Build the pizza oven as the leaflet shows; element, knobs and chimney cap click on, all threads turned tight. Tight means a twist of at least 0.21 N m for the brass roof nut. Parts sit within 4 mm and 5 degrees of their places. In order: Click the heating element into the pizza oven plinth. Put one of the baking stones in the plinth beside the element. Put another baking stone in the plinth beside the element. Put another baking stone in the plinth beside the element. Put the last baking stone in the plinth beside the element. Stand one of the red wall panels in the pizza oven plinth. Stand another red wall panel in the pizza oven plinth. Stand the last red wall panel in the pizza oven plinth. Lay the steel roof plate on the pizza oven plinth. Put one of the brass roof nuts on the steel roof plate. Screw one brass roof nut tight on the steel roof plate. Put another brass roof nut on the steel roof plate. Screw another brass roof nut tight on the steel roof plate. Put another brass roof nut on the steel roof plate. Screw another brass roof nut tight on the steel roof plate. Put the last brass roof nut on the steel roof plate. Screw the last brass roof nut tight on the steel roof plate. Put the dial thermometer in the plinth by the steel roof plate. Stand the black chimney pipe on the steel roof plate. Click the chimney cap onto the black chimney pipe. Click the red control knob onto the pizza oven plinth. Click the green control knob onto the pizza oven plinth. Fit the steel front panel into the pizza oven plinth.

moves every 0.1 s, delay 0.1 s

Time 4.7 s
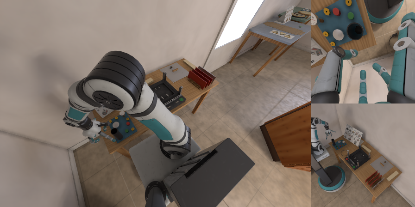C555 R406669303501600500435501424054t500465647i613463629m521528647r479528647l387463629e481537291

R466507448499498501500
R469506449
R472505453500499501500
R478504462500499501500
R486503472
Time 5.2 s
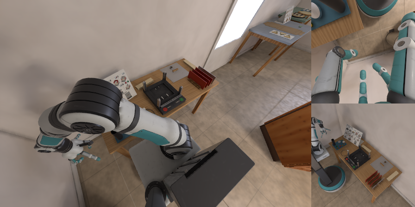C555 R388673277500600501437501422054t500465647i613463629m521528647r479528647l387463629e469545281

R493501484499499500500
R497500494
R500499499
R501499500
hold
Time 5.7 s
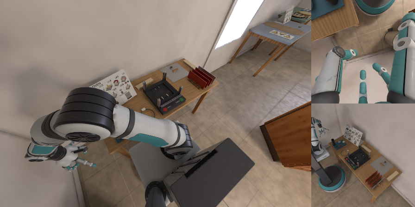C555 R385674271501600500438500422054t500465647i613463629m521528647r479528647l387463629e465548278

hold
hold
hold
hold
R503498500
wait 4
B502496500
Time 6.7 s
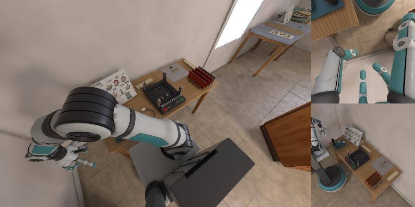C555 R385674271500600500438500422054t500465647i613463629m521528647r479528647l387463629e465548278

B504489500
B507481500
B510473501
B513467501
B515461501
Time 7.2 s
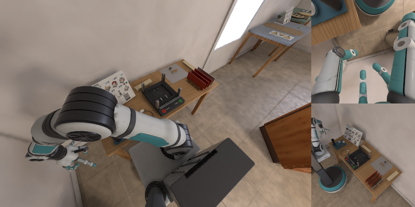C555 R386674272500600500438500422054t500465647i613463629m521528647r479528647l387463629e466548279

B517455500
B519449501
B521444501
B523441501
B524438501
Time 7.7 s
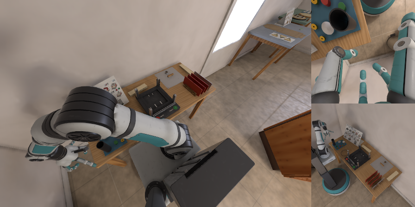C555 R385674272501600500438500422054t500465647i613463629m521528647r479528647l387463629e466548279

B524435501
B525433501
B526433501
B526433501
B525434501
